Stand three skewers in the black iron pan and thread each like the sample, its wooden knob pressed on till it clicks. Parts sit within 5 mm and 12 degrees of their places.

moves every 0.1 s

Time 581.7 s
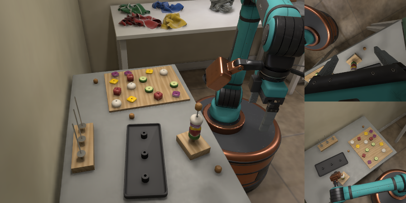C539 R571611371500600500490500400110

R501499501500500500460
R495493502500500500460
R486483504500500500460
R470477508500501500460
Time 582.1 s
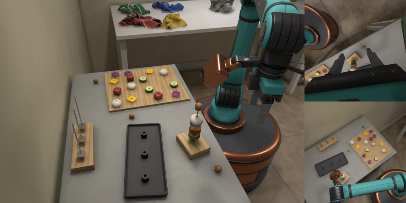C539 R569609371500600500490500400067

R454478511500503500460
R442485513500507500476
R437491514500512500500
R435495515500516501500
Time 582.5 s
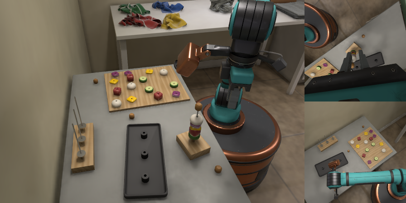C539 R549604375501600500481500402022

R435498516500519501500
R435500516500521501500
R435502515500522501500
R436503515500522501500
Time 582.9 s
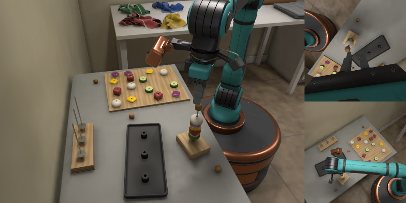C539 R527604380501600500458500409022

R438503515500523501500
R440504514500523501500
R441504514501523501500
R442504513501523501500
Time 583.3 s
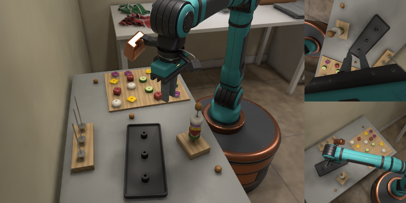C539 R509605384500600500438500421022

R442505513501523500500
R442505513500523500500
R442506514500523501500
R441505515500523501500
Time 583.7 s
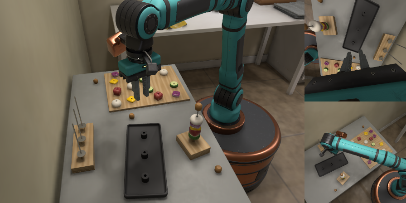C539 R488607388501600500419501441022

R439505515500523501500
R437505515500523500500
R435506514500522500500
R435506515500520501500
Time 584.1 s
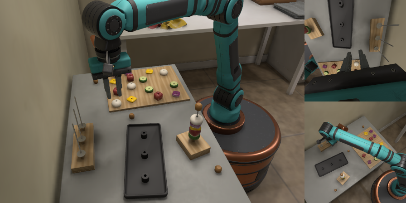C539 R467610393501600500407501465022

R435506515500519501500
R436506516500515501500
R437506515500511500500
R444505513500507500500
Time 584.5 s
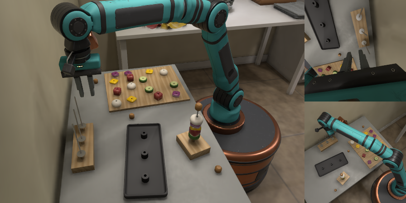C539 R442612398501600500401501484022

R455504511
R471502508
R485500504
hold
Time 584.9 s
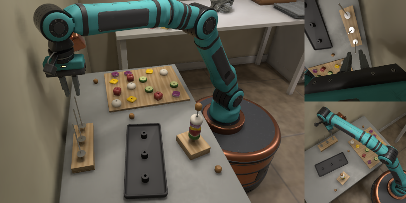C539 R432614400501600500401501486022

hold
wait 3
R502498502
R503497502
hold
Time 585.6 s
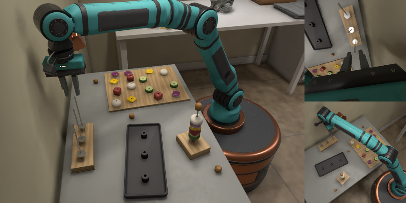C539 R432613400500600500401500486022

R502497501
hold
hold
R502507503
R503516505
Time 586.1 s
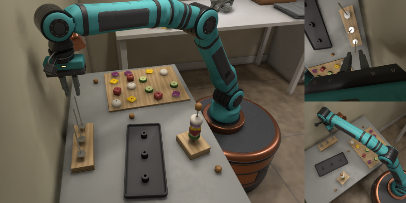C539 R432614400500600500401500486022

R503525505
R502527504
R501526502
R501523501
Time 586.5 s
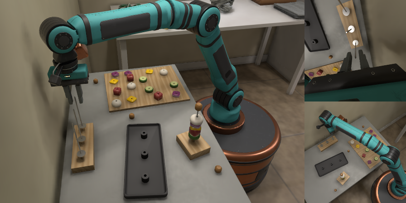C539 R433624401500600500401500486022

R501514501
hold
hold
R501499501500500501478
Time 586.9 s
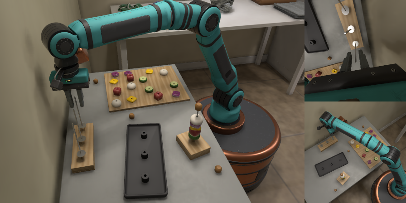C539 R433627401500600500401500486022

hold
hold
hold
R501496501
R501484501500499500500
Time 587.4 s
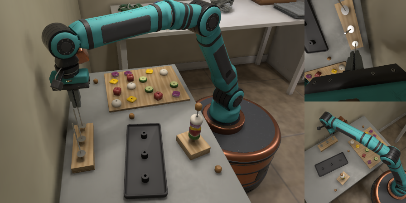C539 R433627401500600500401500486003

R503470501500497500500
R510464500500491500500
R518466499500484500500
R526476499500479500500
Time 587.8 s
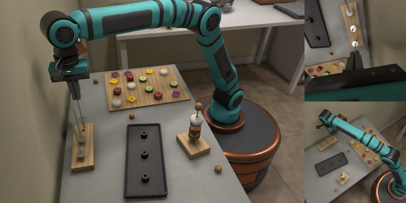C539 R435617401500600500403500477003

R530484499500478500500
R532490498500477500500
R531494498500477500500
R530495498500477500500
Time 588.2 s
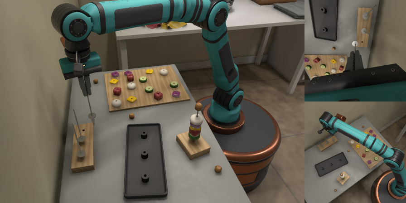C539 R445613400500600500412500452003

R529496499500477500500
R529496499500477500500
R528497499500477500500
R528498499500477500500
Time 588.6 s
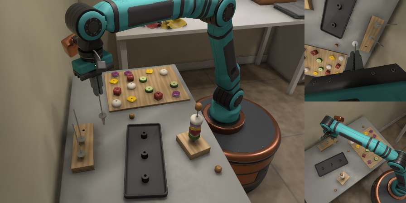C539 R454613400500600500428500430003

R528497499499477500500
R529498498499477500500
R529497499499477500500
R529498499500477500500
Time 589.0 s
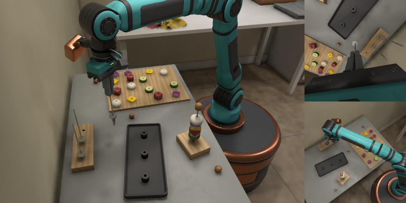C539 R463613399500600500450500413003

R530498499500477500500
R532498498500477500500
R534498498500477500500
R537497498500477500500
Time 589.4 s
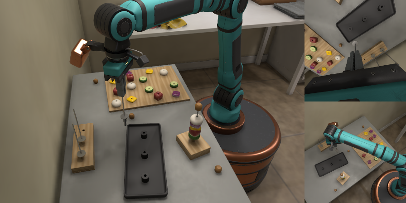C539 R474613398500600500475500403003

R539498498500478500500
R539498498500485500500
R535498499499492500500
R525498499
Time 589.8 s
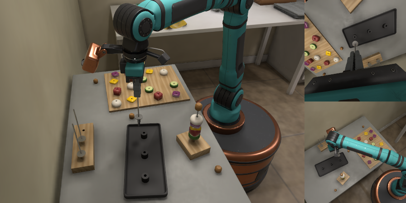C539 R486613397500600500495500400003

hold
hold
hold
hold
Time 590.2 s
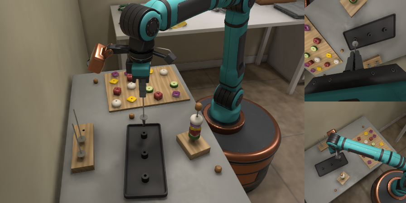C539 R489613397500600500496500400003

R501508501
R500517502
R500521501
R500518501
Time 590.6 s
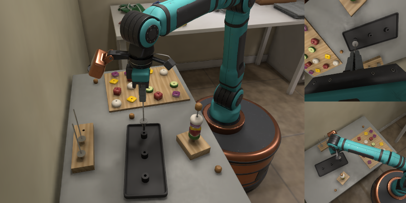C539 R489618397500600500496500400003

R501515501
R501514501
R501515501
R501515501
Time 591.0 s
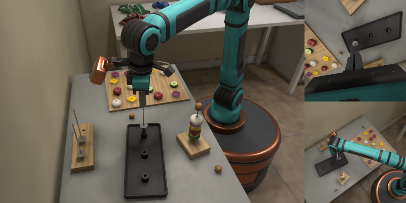C539 R489624397500600500496500400003

R501511501
hold
hold
hold
hold
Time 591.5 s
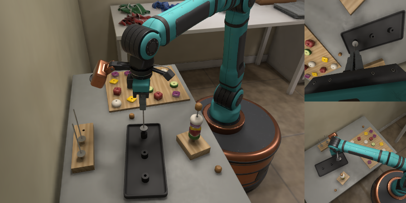C539 R489626397500600500496500400003

R501498501500500500519
hold
hold
hold
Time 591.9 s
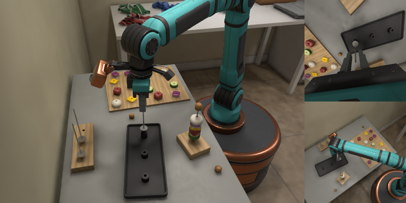C539 R489626397500600500496500400022

R497492501
R490481501500502500500
R483473501500506500500
R477473500500513500500
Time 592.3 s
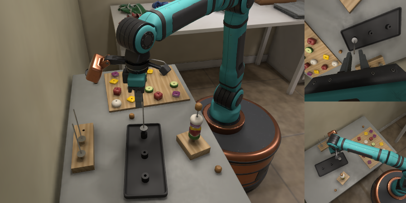C539 R485620397500600500492500400022

R474478498500519500500
R474484496500522500500
R475488496500523500500
R476492495501523500500
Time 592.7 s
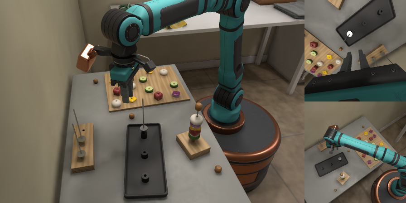C539 R476615396500600500467500406022

R476494496500523500500
R477496495500523500500
R477496496500523500500
R478496495500523500500
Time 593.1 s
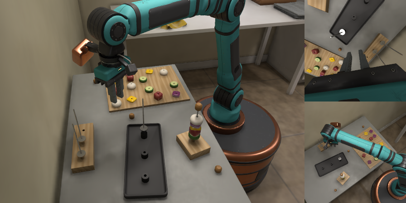C539 R468614394500600500443500418022

R478497495500523500500
R479497495500523500500
R478498495500523500500
R478498495500523501500
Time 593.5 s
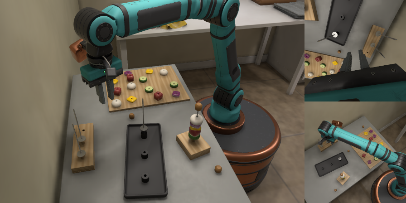C539 R460614392500600500423500437022

R477498495500522500500
R477498495500522500500
R476498494500523500500
R475499494500523500500
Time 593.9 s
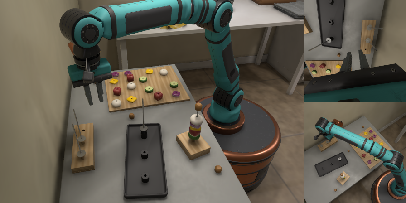C539 R452613390500600500409500459022

R473498493500523500500
R470499493500523500500
R468499493500519500500
R468499492500512500500
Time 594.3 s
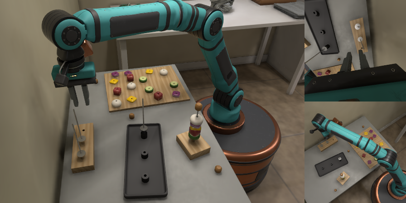C539 R443613387500600500402500481022

R475499494500506500500
R486499496
R495498500
hold
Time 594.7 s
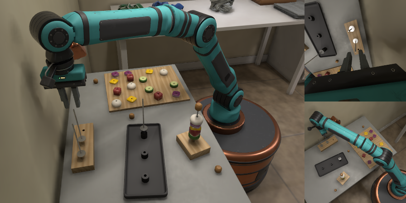C539 R436614385500600500401500487022

hold
hold
R501508500
R501517500
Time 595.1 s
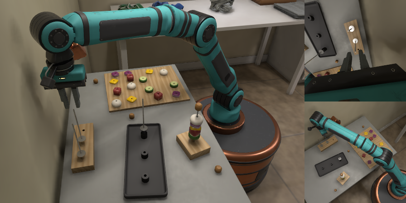C539 R436615385500600500401500487022

R501525501
R501527501
R501525501
R501522501
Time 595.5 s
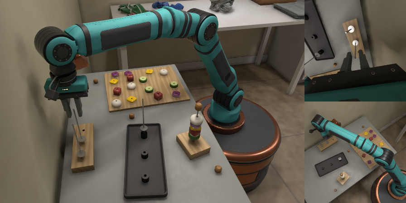C539 R436624385500600500401500487022

R501514501
hold
hold
R501498501500500501478
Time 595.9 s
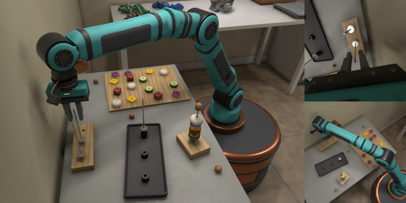C539 R436627385500600500401500487022

hold
hold
R501498501500500500500
R501496501
R501483501500499500500
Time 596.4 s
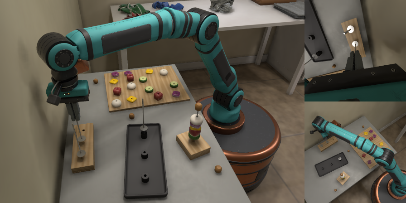C539 R436627385500600500401500487003

R503470500500497500500
R509464499500491500500
R517467498500484500500
R524476496500479500500
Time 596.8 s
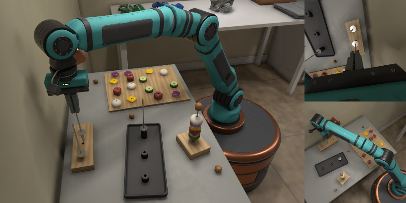C539 R438617385500600500402500478003

R529484495500477500500
R531491495500477500500
R530494495499477500500
R529495495499477500500
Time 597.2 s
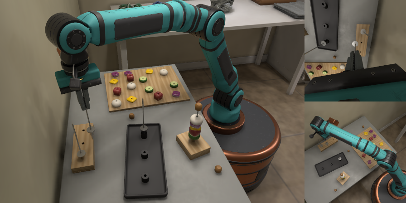C539 R447614383500600500412500452003

R528495495499477500500
R528497495500477500500
R527497496500477500500
R527497496500477500500
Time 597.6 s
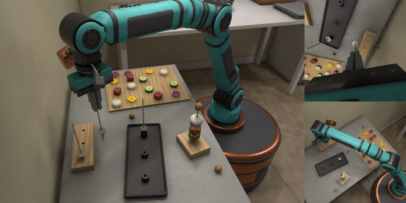C539 R455613381500600500426500433003

R527497496500477500500
R527498496500477500500
R527498496500477500500
R528498495500477500500
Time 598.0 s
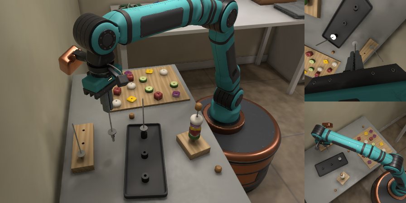C539 R465613380500600500450500414003

R529497495499477500500
R531497495499477500500
R532498495499477500500
R536498494500477500500
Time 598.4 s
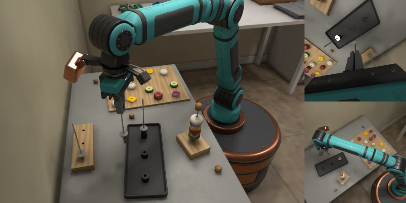C539 R475613377500600500475500403003

R538498493500479500500
R538498493500485500500
R534497494500491500500
R524498497
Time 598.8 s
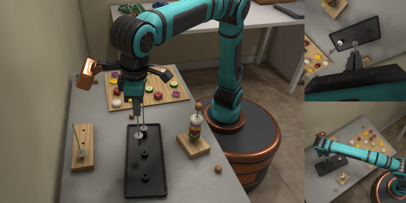C539 R487613375500600500495500400003

hold
hold
hold
hold
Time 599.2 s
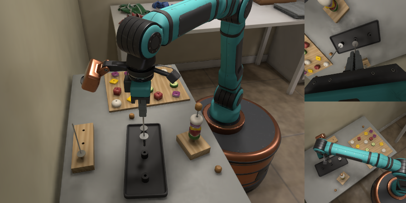C539 R490613375500600500496500400003

R501508500
R501517500
R501521500
R501518500
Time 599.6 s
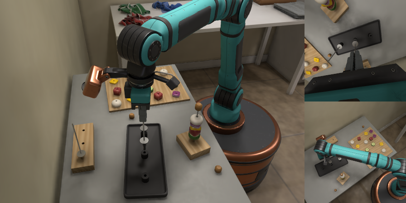C539 R490618374500600500496500400003

R501515501
R501514501
R501515501
R501515501
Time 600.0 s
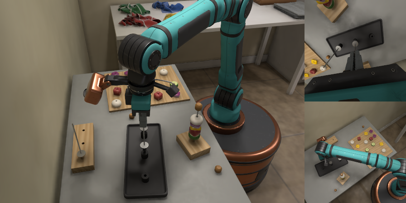C539 R490624374500600500496500400003

R501510501
R501505501
hold
hold
hold
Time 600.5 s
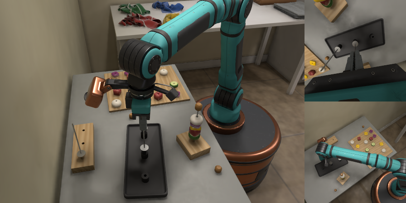C539 R490626374500600500496500400003

R501498501500500500519
hold
hold
hold
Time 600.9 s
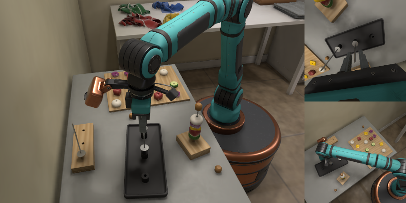C539 R490626374500600500496500400022

R498493501499501501500
R491481501499502501500
R484473501500507500500
R478473501500513500500
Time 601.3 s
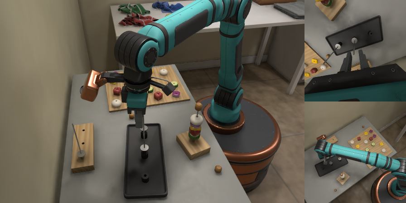C539 R487622374500600500493500400022

R476478500500519500500
R476484499500521500500
R477488499500523500500
R477491499500523500500
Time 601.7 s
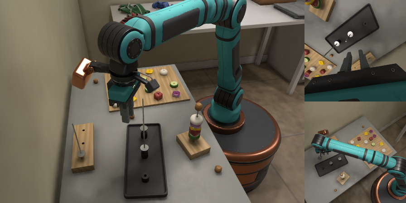C539 R478615374500600500467500406022

R477494499500523500500
R478495499500523500500
R478496498500523500500
R479496498500523500500
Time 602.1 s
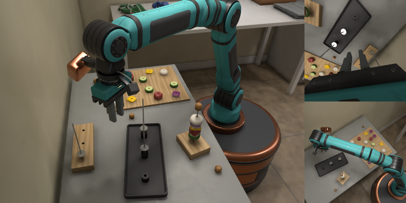C539 R470614373500600500443500418022

R479497499500522500500
R479497499500522500500
R479498498500522500500
R479497498500523500500
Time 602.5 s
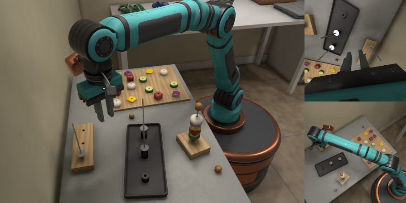C539 R462614372500600500423500436022

R479498498500523500500
R478498499500523500500
R477498499500523500500
R475499498500523500500
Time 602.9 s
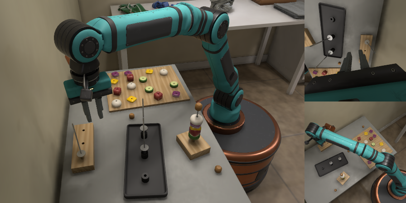C539 R456614371500600500410500456022

R474498497501522500500
R471499497501522500500
R469498497500519501500
R469499498500513500500
